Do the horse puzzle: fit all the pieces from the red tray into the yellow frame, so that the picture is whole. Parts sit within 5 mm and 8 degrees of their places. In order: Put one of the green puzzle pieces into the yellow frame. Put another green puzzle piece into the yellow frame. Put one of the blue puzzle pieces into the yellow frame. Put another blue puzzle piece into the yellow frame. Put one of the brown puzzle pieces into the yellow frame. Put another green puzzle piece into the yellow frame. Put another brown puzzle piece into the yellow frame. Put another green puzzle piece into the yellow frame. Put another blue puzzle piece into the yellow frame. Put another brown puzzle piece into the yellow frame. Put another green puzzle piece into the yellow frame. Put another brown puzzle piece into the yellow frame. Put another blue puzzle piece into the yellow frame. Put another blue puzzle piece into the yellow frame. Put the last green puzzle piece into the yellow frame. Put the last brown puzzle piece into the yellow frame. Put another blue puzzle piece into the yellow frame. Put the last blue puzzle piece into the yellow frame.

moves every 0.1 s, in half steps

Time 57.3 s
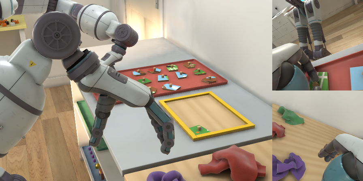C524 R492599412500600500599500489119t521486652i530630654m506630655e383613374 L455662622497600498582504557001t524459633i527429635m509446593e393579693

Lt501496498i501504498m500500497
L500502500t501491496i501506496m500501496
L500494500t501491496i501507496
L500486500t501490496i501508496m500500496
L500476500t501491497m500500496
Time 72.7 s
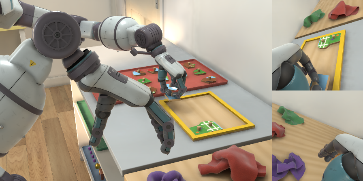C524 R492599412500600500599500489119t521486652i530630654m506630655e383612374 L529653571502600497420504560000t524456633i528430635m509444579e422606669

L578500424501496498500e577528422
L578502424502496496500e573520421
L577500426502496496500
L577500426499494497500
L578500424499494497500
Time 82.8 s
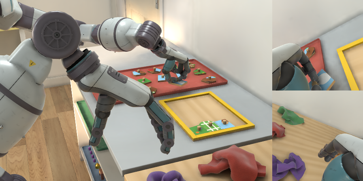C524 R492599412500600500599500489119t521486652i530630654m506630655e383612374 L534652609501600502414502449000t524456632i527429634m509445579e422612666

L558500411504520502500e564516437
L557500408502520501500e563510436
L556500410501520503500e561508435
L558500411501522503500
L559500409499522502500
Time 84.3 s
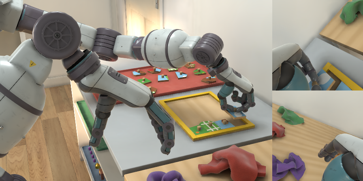C524 R492599412500600500599500489119t521486652i530630654m506630655e383612374 L578654540493600507400493502000t524456632i527429634m509445579e464609607

L505520496
L502506501
hold
hold
L498504499
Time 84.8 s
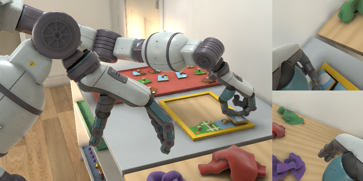C524 R492599412500600500599500489119t521486652i530630654m506630655e383612374 L579657539493600506400493503000t524456632i527429634m509445579e464610606

L500508500
L500508500
L500508500
L500508500
L500506500
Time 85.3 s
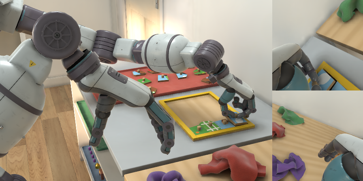C524 R492599412500600500599500489119t521486652i530630654m506630655e383613374 L579659539493600506400493503000t524456632i527429634m509445579e464611605

L501504498
L505504496
L504506497497500496500
L500506500496500491500
L498510504493500487500
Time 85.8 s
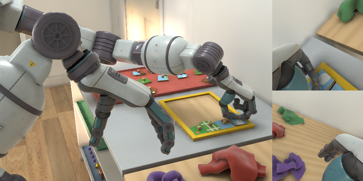C524 R492599412500600500599500489119t521486652i530630654m506630655e383613374 L580661539496600505400496503000t524456632i527429634m509445579e463612606

L497508501492500486500
L497506501494500490500
L498506499
L500502500499500497500
hold
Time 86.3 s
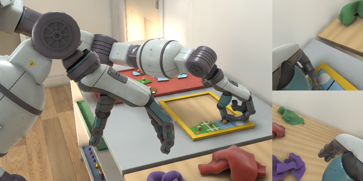C524 R492599412500600500599500489119t521486652i530630654m506630655e383613374 L580662538504600500400504503000t524456632i527429634m509445579e460616610

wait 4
L501504503
hold
hold
hold
Lt501496498i501504498
L500504500500498500500t500499500i500501500
Lt500501500i500499500
L499502502t500501500
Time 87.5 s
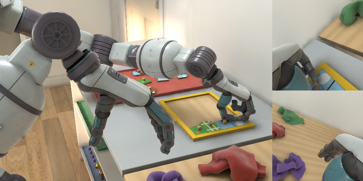C524 R492599412500600500599500489119t521486652i530630654m506630655e383613374 L580662539504600500400504502000t524457632i527428634m509445579e459616610

L499498502t500501500i500499500
L502492501t500502500i500499500
L502482501t500505501i499495500m500500501
L499474502t500507501i499493500m500501507
L499466511500494500500t500504501m500500507
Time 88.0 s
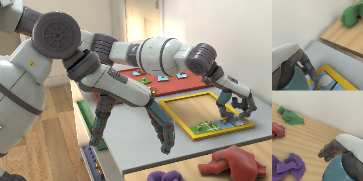C524 R492599412500600500599500489119t521486652i530630654m506630655e383612374 L580659539504600500400504502007t524462633i526423635m509445581e460615611

L499462527500488500500t500501500m500500507e504482518
L497470551500480500500i500500501m500500507e499486527
L494484572499470502500m500500506e492496532
L494496581499466502500m500500505e490502531
L497498585502464501500e489502528
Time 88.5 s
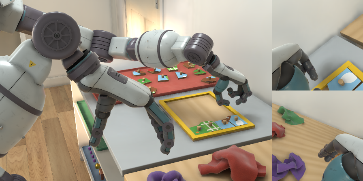C524 R492599412500600500599500489119t521486652i530630654m506630655e383613374 L579653554504600500402504481009t524463633i526421636m509445592e458613618

L495498584502464501500e488502525
L493500583500462500500e489500524
L493500583500462500500
L494502586502464501500
L494502586502464501500
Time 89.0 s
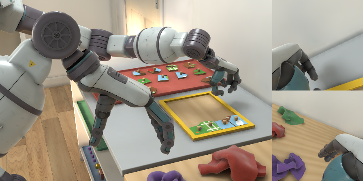C524 R492599412500600500599500489119t521486652i530630654m506630655e383612374 L577653577504600501414504449009t524463633i526421636m509445593e455614625

L495500584502464501500
L494500586502464501500e498492517
L494502586502464501500e498490515
L494500586502462501500e499492511
L495500584499462502500e501492507
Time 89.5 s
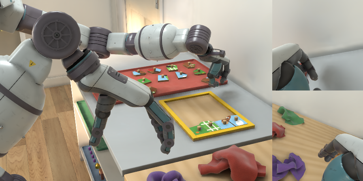C524 R492599412500600500599500489119t521486652i530630654m506630655e383612374 L576653597503600502434504425009t524463633i526421636m509445593e453613629

L495500584500464500500e502492508
L495500584502464501500e503490506
L494500586502464501500e505488503
L493500583502464501500e506486501
L494500577502466501500
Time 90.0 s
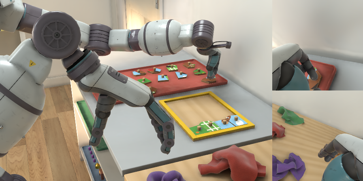C524 R492599412500600500599500489119t521486652i530630654m506630655e383612374 L574653623502600502467503406009t524463633i526421636m509445593e454610631

L495502571502470501500
L498504554502476501500
L498506537502484501500
L499504518500492500500
L499500506
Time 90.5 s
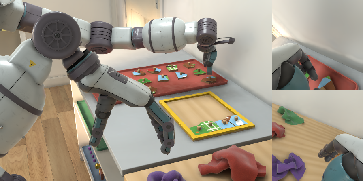C524 R492599412500600500599500489119t521486652i530630654m506630655e383612374 L573654636500600502485502401009t524463633i526421636m509445593e455608630

hold
hold
hold
hold
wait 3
L501514498
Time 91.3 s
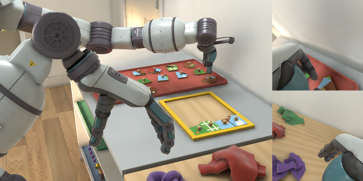C524 R492599412500600500599500489119t521486652i530630654m506630655e383612374 L573654636501600503485503401009t524463633i526421636m509445593e455608630

L501528498
L500536500
L501532503
L500526500
L498518499
